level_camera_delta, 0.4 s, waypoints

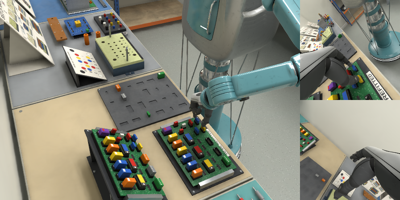R -61 388 937, 0 100 0, -91 0 -42, 96, tips 15 -12 123, 21 106 124, 4 106 125. L 180 729 717, 2 100 -6, 42 -6 -91, 21, tips 15 -24 125, 14 -75 127, 6 -44 74. Base. Camera 780, 1 67 74, 100 -1 0

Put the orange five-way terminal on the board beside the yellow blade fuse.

R500500500 L482491513500500500499t500501500i500503499m500500500 B500500500
